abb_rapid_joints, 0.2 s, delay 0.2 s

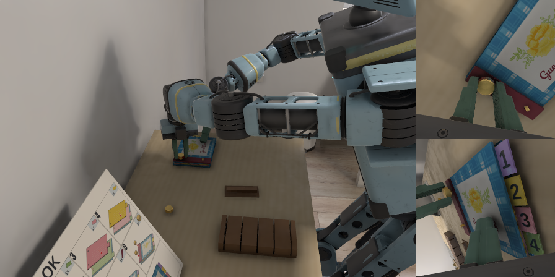R joints 84 51 -87 87 -47 40 8, 521 -163 828, 12 82 -57, -7 -56 -82, 0. L joints 102 -8 -98 46 -93 78 -12, 572 -46 839, 0 1 -100, -92 -40 0, 21. Torso joints 440. Base. Camera 270 978 1537, 17 -84 -52, -98 -19 -2
T_ROB_R: MoveAbsJ [83.7,50.7,-87.4,86.9,-47.5,39.9,8.2], vmax, fine, tool0;
T_ROB_R: g_MoveTo 0.0;
T_ROB_L: MoveAbsJ [102.4,-7.6,-98.0,45.7,-93.1,78.3,-11.9], vmax, fine, tool0;
T_ROB_L: g_MoveTo 21.3;
Set_torso [439.9];
Set_base [0.0,0.0,0.0];

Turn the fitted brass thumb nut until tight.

T_ROB_R: MoveAbsJ [83.7,50.5,-87.8,86.7,-47.8,39.8,8.4], vmax, fine, tool0;
T_ROB_L: MoveAbsJ [102.4,-7.3,-98.2,46.0,-92.5,77.8,-62.4], vmax, fine, tool0;
T_ROB_L: g_MoveTo 0.3;
